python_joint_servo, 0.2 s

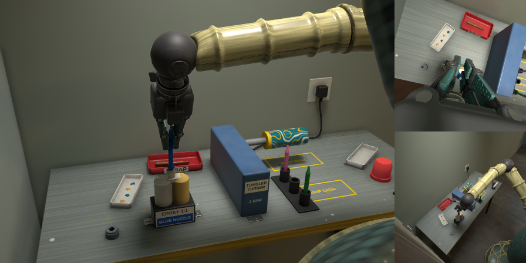R joints 122 29 78 110 93 84 -91, 708 -2 222, 40 -7 -91, -18 -98 0, 10. Torso joints 492. Camera -46 263 613, 83 -37 -43, -41 -91 -1
arm.servo_j([2.130, 0.511, 1.353, 1.928, 1.625, 1.460, -1.581])
arm.gripper.move(0.010)
torso.move(0.492)

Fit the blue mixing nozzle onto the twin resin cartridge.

arm.servo_j([2.125, 0.511, 1.348, 1.931, 1.620, 1.456, -1.578])
arm.gripper.move(0.007)
